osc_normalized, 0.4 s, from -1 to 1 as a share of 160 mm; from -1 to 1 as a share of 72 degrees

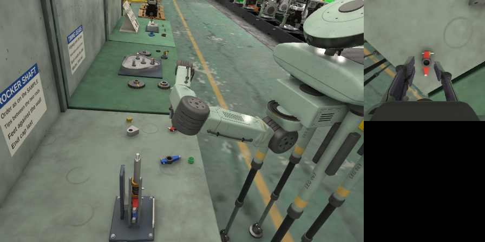R 484 -361 79, 2 2 -100, 62 -78 -1, 46. Base. Camera 833 528 689, -33 -77 -55, -94 31 13

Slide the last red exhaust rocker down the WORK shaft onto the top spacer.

[-0.036, -0.072, -0.072, -0.009, 0.013, 0.001, 0.24, 0.000, 0.000, 0.000]
